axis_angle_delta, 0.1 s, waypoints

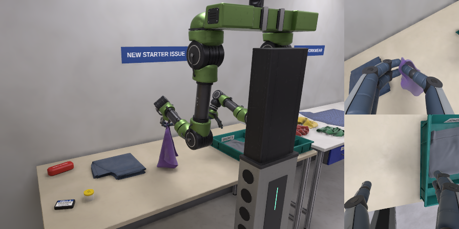R 509 -200 228, 4 -14 -99, 0 -99 14, 126, tips 0 -75 146, 12 74 146, -12 74 147. L 561 136 304, 70 -17 -69, -48 -83 -28, 0, tips 0 8 143, 12 -10 145, -12 -7 144. Base. Camera -768 883 815, 83 -49 -28, -51 -86 0

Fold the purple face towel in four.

right position: 0.0 0.0 0.0; gripper: 12.5; index: 0.0 0.0 0.0; middle: 0.0 0.0 0.0
left position: -1.8 -1.4 -2.3; rotation: -0.70 -0.71 0.13 0.7; thumb: 0.0 -1.3 -0.7; index: 0.0 1.3 -0.6; middle: 0.0 0.9 -0.4
base: 0.0 0.0 0.0
